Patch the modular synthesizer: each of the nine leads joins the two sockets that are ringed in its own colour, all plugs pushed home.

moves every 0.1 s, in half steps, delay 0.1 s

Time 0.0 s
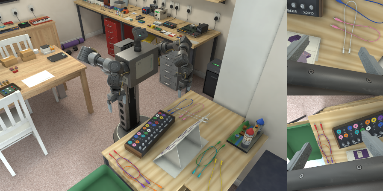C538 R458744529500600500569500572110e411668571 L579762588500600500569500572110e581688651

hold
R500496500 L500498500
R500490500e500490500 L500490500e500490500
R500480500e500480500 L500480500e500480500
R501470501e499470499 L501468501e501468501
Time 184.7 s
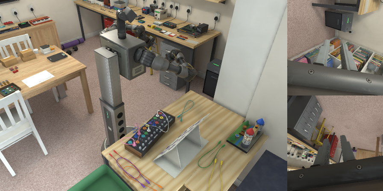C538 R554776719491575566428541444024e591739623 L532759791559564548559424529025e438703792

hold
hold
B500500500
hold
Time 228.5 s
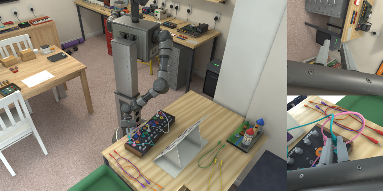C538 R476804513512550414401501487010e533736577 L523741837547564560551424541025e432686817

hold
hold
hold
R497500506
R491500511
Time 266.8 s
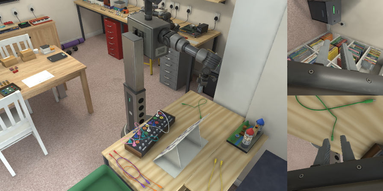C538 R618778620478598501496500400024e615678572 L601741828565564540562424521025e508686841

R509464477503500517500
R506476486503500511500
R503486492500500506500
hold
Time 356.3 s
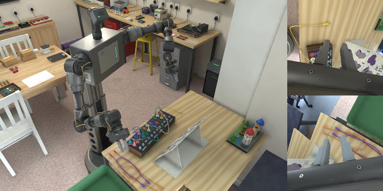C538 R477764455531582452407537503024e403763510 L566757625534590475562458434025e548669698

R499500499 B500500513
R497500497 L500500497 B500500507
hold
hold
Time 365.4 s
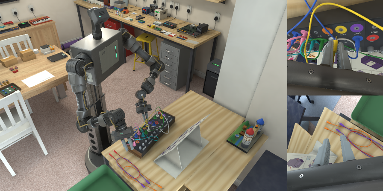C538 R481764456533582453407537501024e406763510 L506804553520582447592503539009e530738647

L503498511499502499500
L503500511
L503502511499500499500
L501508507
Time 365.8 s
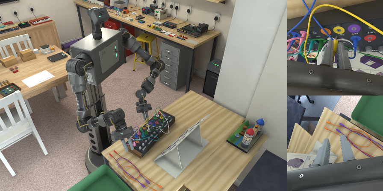C538 R481764456533582452407537501024e406763510 L507804555521582446592502539009e530738649

L500514503
L500516500
L500514500
L500512500
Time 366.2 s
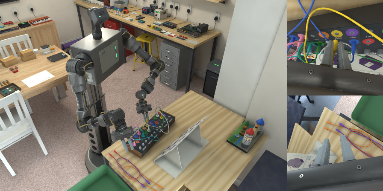C538 R481764456533582453407537501024e406763510 L507807556521582446592502539009e530739650

L500510500
L500510500
L500508500
hold
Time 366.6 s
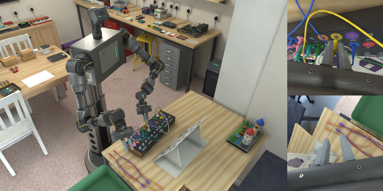C538 R481764456533582452407537501024e406763510 L507809556521581446592502539009e529739650

hold
L500512500
L500520500
L499526501
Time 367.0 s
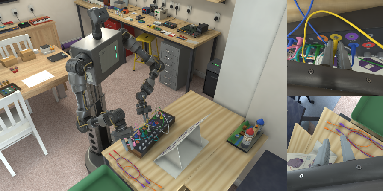C538 R481764456533582452407537501024e406763510 L507810555521581445592502539009e529739650

L499526501
L499530501e496504493
L497532503
hold
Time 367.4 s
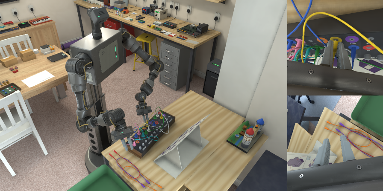C538 R481764457533582452407538501024e406763510 L507812555522580444592502539010e529740649

hold
L499510501
L499500501
L499498501
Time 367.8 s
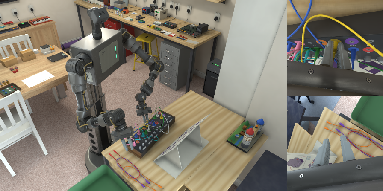C538 R481764456533582452407537501024e406763510 L507812555521581445592502539009e529740649

hold
hold
hold
hold
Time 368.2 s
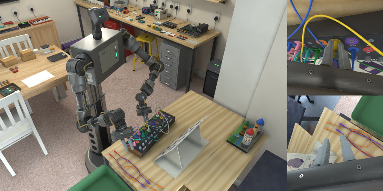C538 R481764456533582452407537501024e406763510 L507812555521581446592502539009e529740649

L499498501500500500515
hold
hold
hold
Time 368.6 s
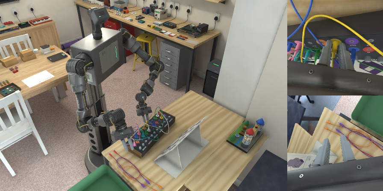C538 R481764456533582452407537501024e406763510 L507812555521581446592502539024e529740649

hold
hold
hold
hold
R506512497 L496486510
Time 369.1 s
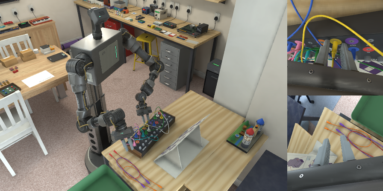C538 R481764456533582453407537501024e406763510 L507812555521581446592502539024e529740649

R513526493497498500500 L491470520
R533536485491492503500 L488452534e515488524
R551542475486486506500 L484434544e518484530
R570548465479478507500 L491414554501502499500e520480531
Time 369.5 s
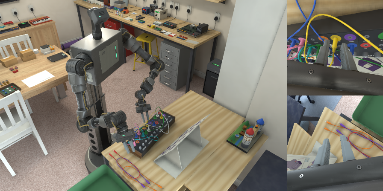C538 R487771453534580450407535494024e407763510 L504803562521581446592502539024e531738654

R581558460472472508500 L502402559503504494500e531462512
R579568461465466510500 L538402558506512486500e550428493
R570582465459458512500 L576410551510518476500
R543592478459454512500 L604426546516522470500
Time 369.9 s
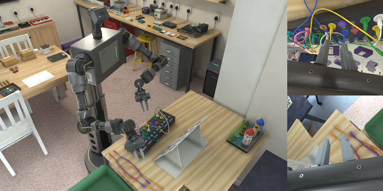C538 R502783446539571442408526470024e408758501 L509785573523581446594495533024e541725657

R516598490462454512500 L620440545517524466500
R490592501467458513500e460496488 L626454550519526465500
R476584507472464511500e463500497 L625462559520526466500
R477574506482476507500e479502504 L624466563521526468500
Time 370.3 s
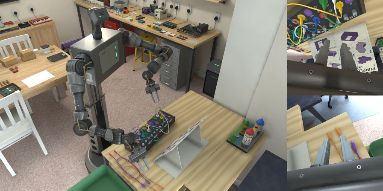C538 R504802444551560439421505439024e401757498 L533773582533581451594469513024e548710670

R490564501e501506510 L621470566521526468500
R499552499499496501500e513506513 L620472573521526468500
R501536501 L615470580523524469500
R500516500 L610466586524524468500
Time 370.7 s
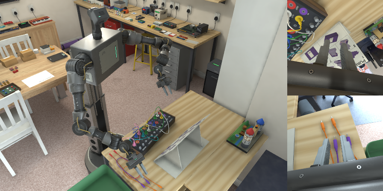C538 R502815444555558440426500432024e403758500 L558767597543579457585448490024e547701690

R499506501 L598464591526524469500
L591462598526524469500e473458586
L583460604527524470500e468456587
L570458614528526472500
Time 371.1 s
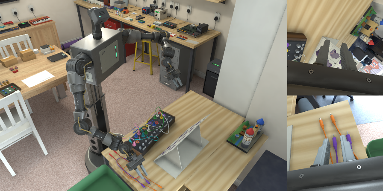C538 R502816444555558440426500432024e403758500 L579759617553576463568436466024e541693708

L557456621528526472500
L547454619523524475500
L543456615519520479500
L547468594511512486500
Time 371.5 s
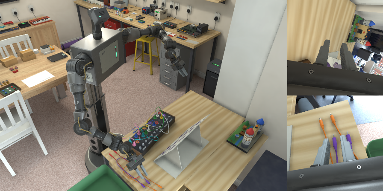C538 R502816444555558440426500432024e403758500 L590750641561572466548433443024e529686727

L552486567506506494500
L546502541
L531512523501500499500
L513512510
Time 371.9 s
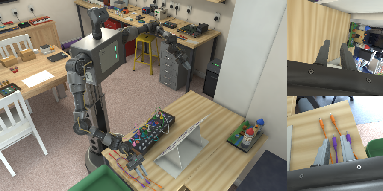C538 R502816444555558440426500432024e403758500 L600748654562571467543434439024e525684731

hold
hold
hold
hold
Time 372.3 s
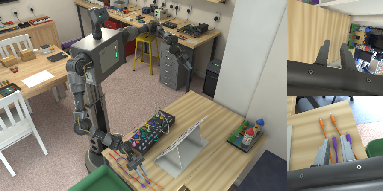C538 R502816444555558440426500432024e403758500 L601749655563571467542433439024e525685731

hold
R506508497
R511516494
R517524492
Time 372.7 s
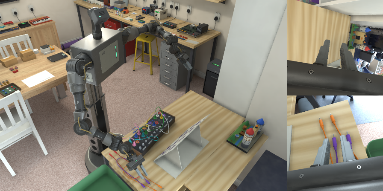C538 R503817444555558440426500433024e405758500 L601749655563571467542434439024e525685731

R518530490
R516532493
R509528497
R501522499
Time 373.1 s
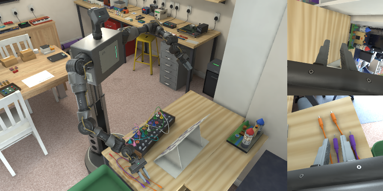C538 R507824442555558440426500432024e412758502 L601749655563571467543434439024e525685731

R500518500500500500476
hold
R497508500
hold
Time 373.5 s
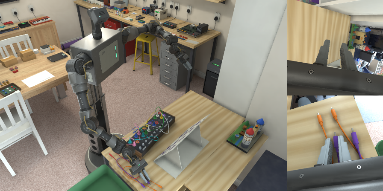C538 R507826443556557440426500432010e414758503 L601749656563571467542433439024e525685731

hold
hold
R496502496
R496496496
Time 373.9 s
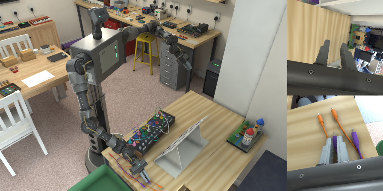C538 R507826443556557440427501432010e414758503 L601749656563571467542433439024e525685731

R493496493
R492498491500502500500
R493502496
R496502499500500500510
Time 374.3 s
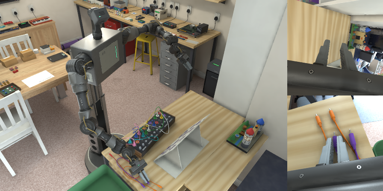C538 R506825441555558439426500433010e413758502 L601749655563571467542434438024e525685731

R500502500500500500505
hold
hold
L500500500
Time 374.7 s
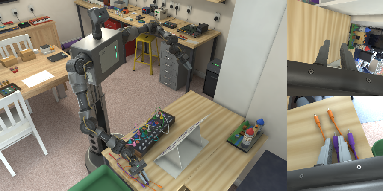C538 R506826441555558439426500433015e413758502 L601749655563571467542434439024e525685731

hold
hold
R499502501
R500504500
R500506500
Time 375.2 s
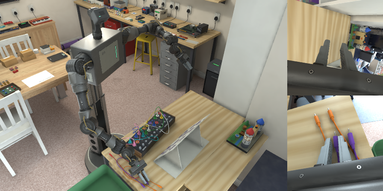C538 R506826441555558439426500433015e413758502 L601749655563571467543434439024e525685731

R500504500
hold
hold
R500504500500500500485
hold
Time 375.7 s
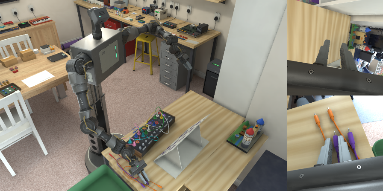C538 R506826441555557439426500433015e413758502 L601749655563571467542434439024e525685731

hold
hold
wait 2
R504492496
R510478493
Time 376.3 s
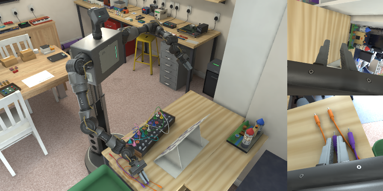C538 R506826441555557439426500433010e413758502 L601749655563571467542433439024e525685731

R518458487501500499500
R523448486
R523440483500500497500
R521438485
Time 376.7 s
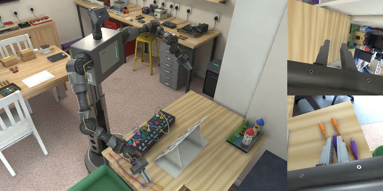C538 R510817439555557439426501433010e413756498 L601749655563571467543434439024e525685731

R523434483496498496500
R524426479493498493500e497490486
R527416479493498490500
R527408479492498489500
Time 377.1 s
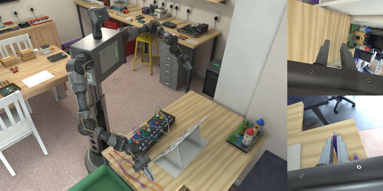C538 R514803435558553438426502432010e412753495 L601749655563571467542434439024e525685731

R527400479490498490500
R523400480492500491500
R518400485497502486500
R516398487500502480500e496490487
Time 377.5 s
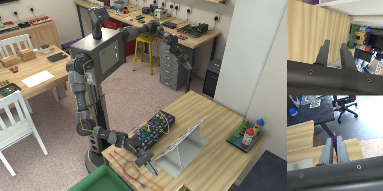C538 R520782431562545436427503432010e412749489 L601749655563571467542434439024e525685731

R513398493504502476500e496494490
R509398494507502476500e496492490
R506396494507504476500e497492489
R507396496506504477500e503490489
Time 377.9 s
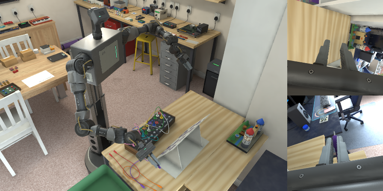C538 R522761429568537436428518433010e411748487 L601749655563571467542434439024e525685731

R507396496506504477500e507492490
R507398496506504477500
R506412497504502479500
R503428497504502482500
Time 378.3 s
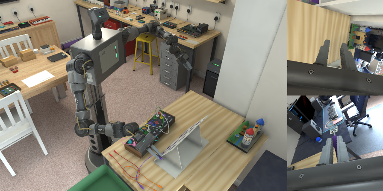C538 R524737429571527436430534437010e413746485 L601749655563571467543434439024e525685731

R501448499504502487500
R501466499503502492500
R501482499
hold
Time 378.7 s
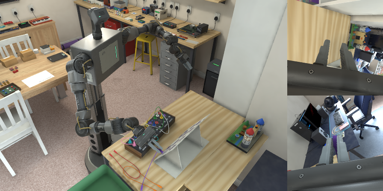C538 R524729428572524435432540439010e415745484 L601749655563571467542434439024e525685731

hold
hold
hold
hold
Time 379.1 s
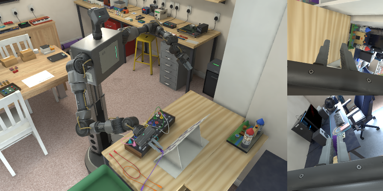C538 R524729428572524435432540438010e415745484 L601749655563571467542434439024e525685731

hold
hold
hold
hold
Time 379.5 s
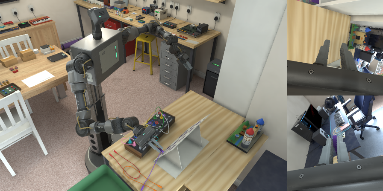C538 R524729428572524435432540438010e415745484 L601749655563571467543434439024e525685731

hold
hold
hold
hold
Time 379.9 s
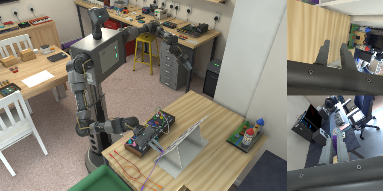C538 R524729428572524435432540438010e415745484 L601749655563571467542434439024e525685731

hold
hold
R499486499496496499500
R497470497492492497500
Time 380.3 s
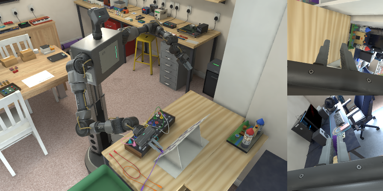C538 R524728428573523436433539437010e414744483 L601749655563571467543434439024e525685731

R497450494486488494500
R496434493480486494500e485482479
R494422491477482494500e483474474
R494418491476480493500
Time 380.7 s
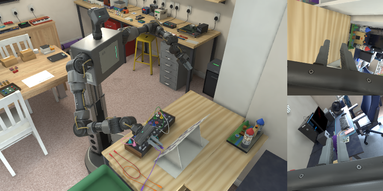C538 R523716427580512441441533426010e411740479 L601749655563571467542434439024e525685731

R496416490476480493500
R494418491476480493500
R497426494479482493500
R500434497482484493500
